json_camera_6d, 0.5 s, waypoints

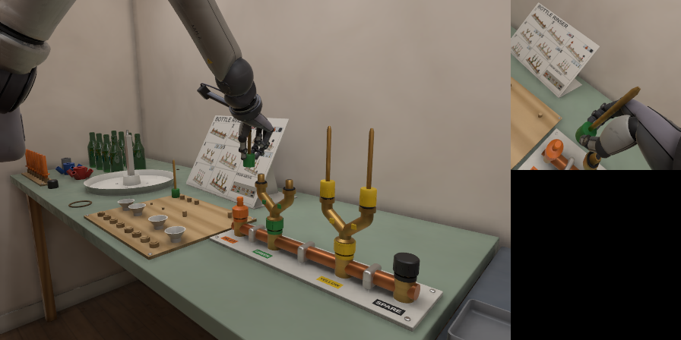R -12 -36 770, -19 89 42, 70 -18 69, 19, tips 13 23 104, 20 54 105, 4 54 105, -8 36 47. Base. Camera 318, -1 -98 -20
{"arm": {"position": [-0.012, -0.036, 0.770], "rotation": [-0.685, -0.427, 0.590, 0.703, -0.175, 0.690], "gripper": 0.019, "thumb": [0.013, 0.023, 0.104], "index": [0.020, 0.054, 0.105], "middle": [0.004, 0.054, 0.105], "ring": [-0.008, 0.036, 0.047]}, "base": [0.000, 0.000, 0.000]}

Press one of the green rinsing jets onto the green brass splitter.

{"arm": {"position": [0.014, -0.028, 0.736], "rotation": [-0.678, -0.421, 0.602, 0.712, -0.172, 0.681], "gripper": 0.004, "thumb": [0.016, 0.052, 0.092], "index": [0.018, 0.040, 0.100], "middle": [0.004, 0.038, 0.097], "ring": [-0.008, 0.035, 0.047]}, "base": [0.000, 0.000, 0.000]}
